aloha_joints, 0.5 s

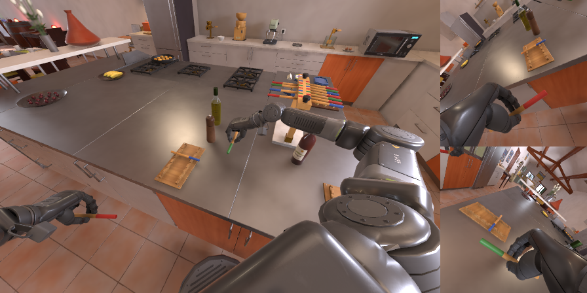R joints 51 75 -57 101 100 -42 -28, 479 -330 144, 15 13 -98, 74 65 20, 7, tips 14 35 124, 23 57 126, 6 58 125, -10 42 56, -22 41 51. L joints 100 72 -112 127 64 -45 34, 399 237 142, 0 0 -100, -86 50 0, 7, tips 15 -36 124, 24 -58 125, 6 -58 125, -10 -43 55, -22 -42 51. Torso joints 390. Base. Head -28 45. Camera 64 -37 604, 62 -33 -71, -47 -88 0
[1.741, 1.264, -1.960, 2.212, 1.118, -0.787, 0.599, 0.08, 0.015, -0.036, 0.124, 0.024, -0.058, 0.125, 0.006, -0.058, 0.125, -0.010, -0.043, 0.055, -0.022, -0.042, 0.051, 0.887, 1.307, -0.993, 1.755, 1.747, -0.725, -0.487, 0.08, 0.014, 0.035, 0.124, 0.023, 0.057, 0.126, 0.006, 0.058, 0.125, -0.010, 0.042, 0.056, -0.022, 0.041, 0.051, 0.390, 0.000, 0.000, 0.000, -0.491, 0.786]

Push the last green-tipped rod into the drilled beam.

[1.740, 1.263, -1.961, 2.206, 1.120, -0.784, 0.594, 0.00, 0.016, -0.047, 0.121, 0.023, -0.052, 0.123, 0.006, -0.052, 0.122, -0.010, -0.042, 0.056, -0.021, -0.042, 0.051, 0.888, 1.302, -0.994, 1.752, 1.743, -0.726, -0.485, 0.00, 0.017, 0.049, 0.120, 0.022, 0.051, 0.123, 0.005, 0.052, 0.123, -0.010, 0.042, 0.056, -0.021, 0.041, 0.051, 0.390, -0.009, -0.008, 0.000, -0.490, 0.786]
